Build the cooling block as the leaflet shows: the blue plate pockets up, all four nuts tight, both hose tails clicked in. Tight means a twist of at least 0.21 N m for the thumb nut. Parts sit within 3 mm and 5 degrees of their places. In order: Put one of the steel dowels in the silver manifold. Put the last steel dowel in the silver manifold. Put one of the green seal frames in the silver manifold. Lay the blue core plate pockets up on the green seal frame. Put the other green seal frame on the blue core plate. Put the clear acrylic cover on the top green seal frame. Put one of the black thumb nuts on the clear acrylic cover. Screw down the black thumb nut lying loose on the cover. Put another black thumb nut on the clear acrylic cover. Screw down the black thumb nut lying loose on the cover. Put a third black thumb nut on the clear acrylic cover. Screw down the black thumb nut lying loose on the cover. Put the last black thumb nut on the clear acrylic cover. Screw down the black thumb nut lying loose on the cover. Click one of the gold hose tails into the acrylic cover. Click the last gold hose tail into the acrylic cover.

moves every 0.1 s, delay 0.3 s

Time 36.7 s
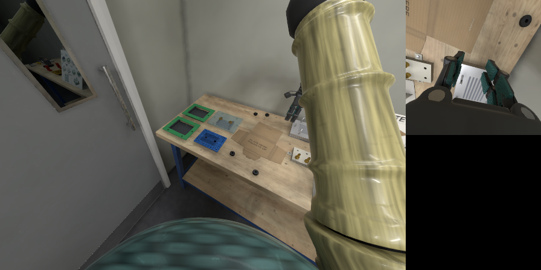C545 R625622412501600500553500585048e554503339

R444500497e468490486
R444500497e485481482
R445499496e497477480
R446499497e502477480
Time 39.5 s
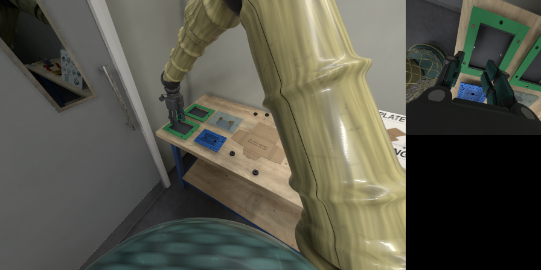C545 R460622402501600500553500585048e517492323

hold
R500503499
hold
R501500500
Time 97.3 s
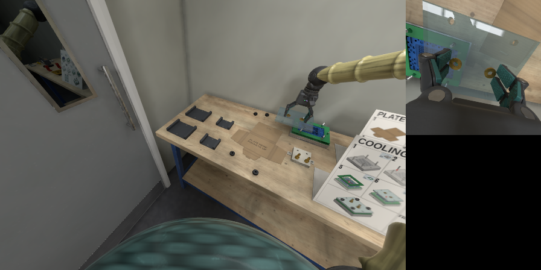C545 R636621410499600500415499553093e643513301

R532503494e511510494
R521509496e507509499
R509511498e503507502
R501508499500500499500e501504502
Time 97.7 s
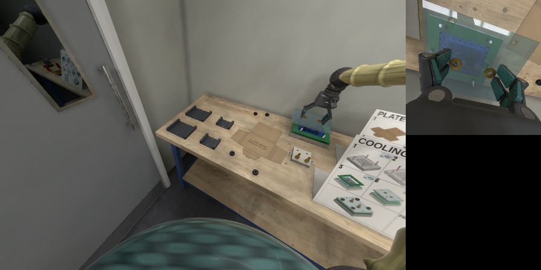C545 R657621406499600501415498553093e650518294

R498503499
hold
hold
hold
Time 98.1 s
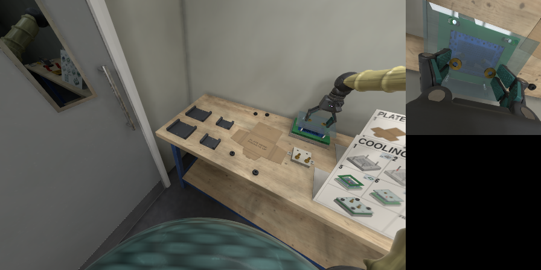C545 R663626405499600501415499553093e652521294

hold
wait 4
R499499500
R499500500
R499502500
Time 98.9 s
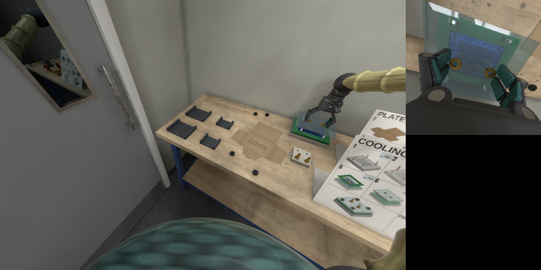C545 R663627405500600501415499553093e653521294

R499503499
R499503499
R499502499
R499502500
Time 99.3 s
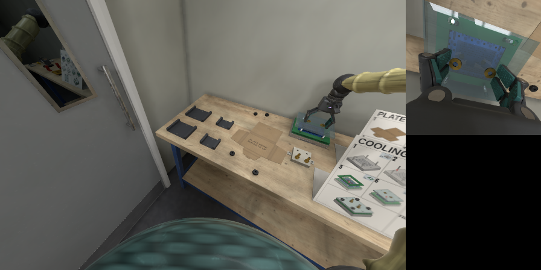C545 R663628405500600501415499553093e653522295

R499503500
R499503499
R499502499
R499502499
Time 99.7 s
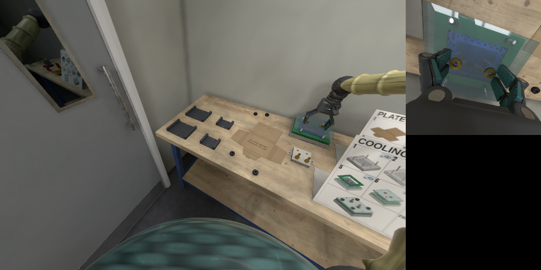C545 R663630406500600501415499553093e653522295

R498503500
R498503500
R499503500
R499503499
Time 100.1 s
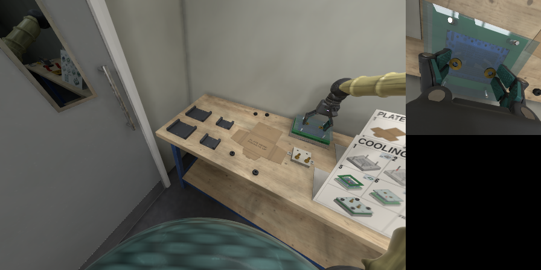C545 R663632405500600501415499553093e653523296

R499503499
R499502499
R499502500
R499502500
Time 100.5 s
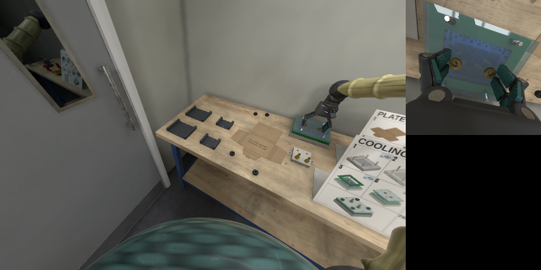C545 R663635405500600501415499553093e653524297

R499502500
hold
hold
hold
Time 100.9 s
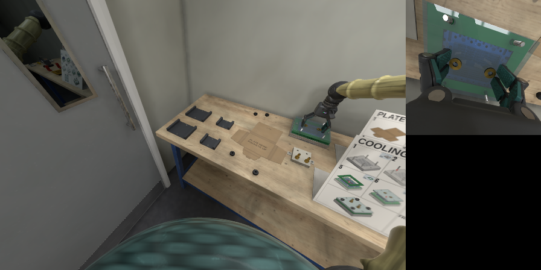C544 R663636406500600500415500553093e652524298

R499502499
R498502499
R497502498
R495502498
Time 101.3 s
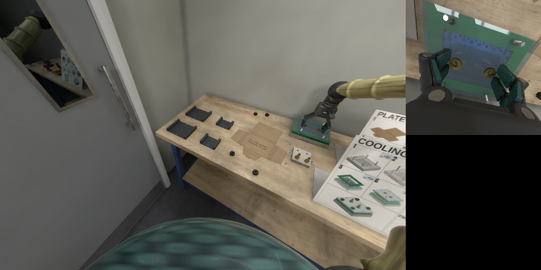C544 R663636406500600500415500553093e652524298

R494502497
R492502496
R490502495
R488502495
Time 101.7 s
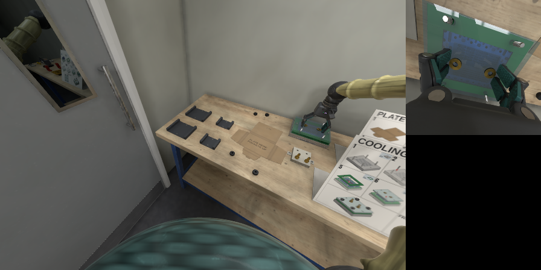C545 R663636405501600501415500553093e652524298

R486501494e504502496
R484501493
R482501492
R495495500500500499500
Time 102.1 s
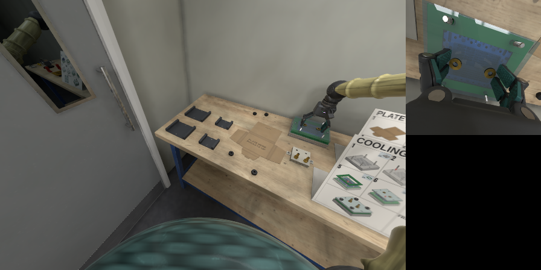C545 R660636405501600501415500553093e648523297

hold
hold
hold
hold
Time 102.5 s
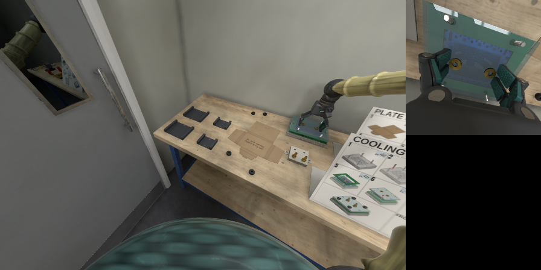C544 R655636405501600500415500553093e642520298

hold
R499499501
hold
R500499500
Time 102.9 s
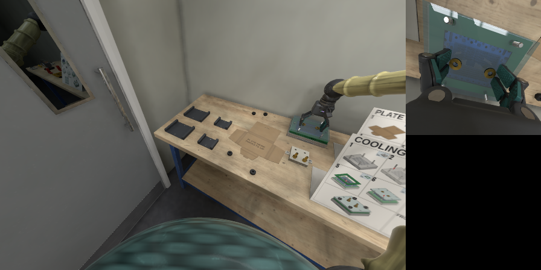C544 R657635405503600501415502553093e645520298

hold
hold
R499499501
R498499500
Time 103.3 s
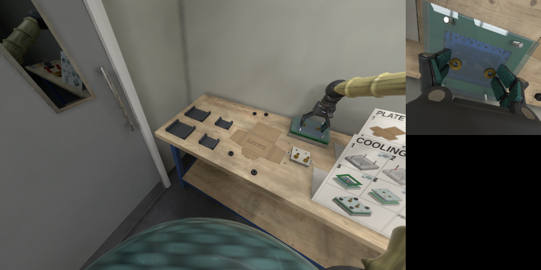C545 R659635405502600501415502553093e648521297

R496500500
R495500499
R493500498
R491500498
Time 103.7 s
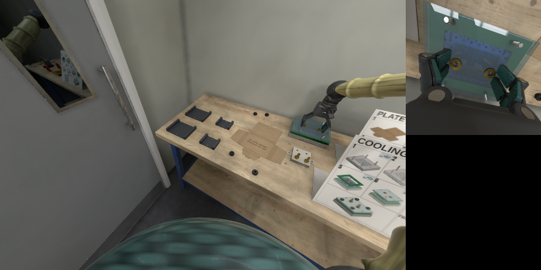C545 R661635404502600501415502553093e651522297

R489499497
R487498496
R485498495
R483497494
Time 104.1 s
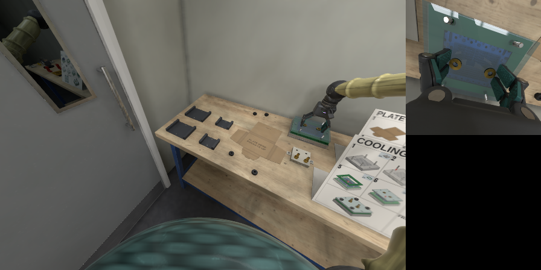C545 R659635404502600501415501553093e649521297

R481497494
R482495495
R482495496
R481495495
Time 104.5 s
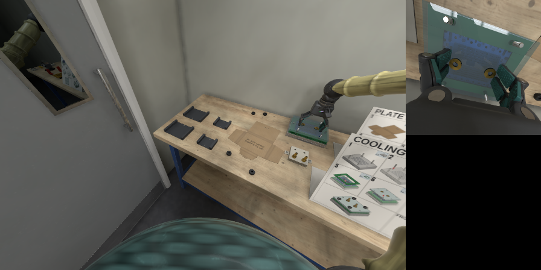C544 R652636404502600501416501554093e641519296

R482495495
R483495496
R485496497
R487496498
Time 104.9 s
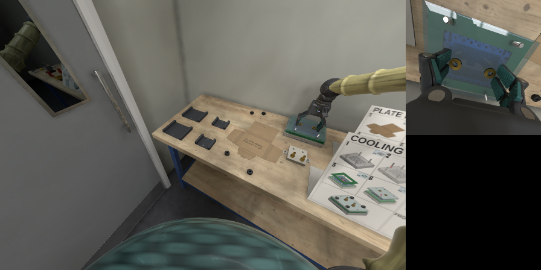C544 R646636403502600502416501554093e636516296

R488497498
R488498498
R487499497
R487500497
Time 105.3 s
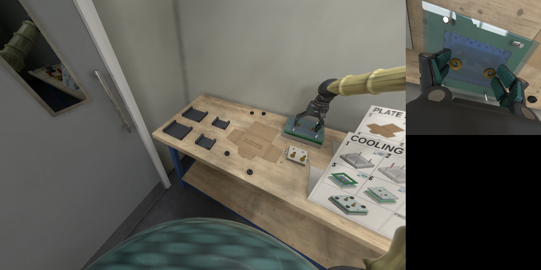C544 R644636402502600502416501554093e635514296

R487500497
R488499497
hold
R490499498
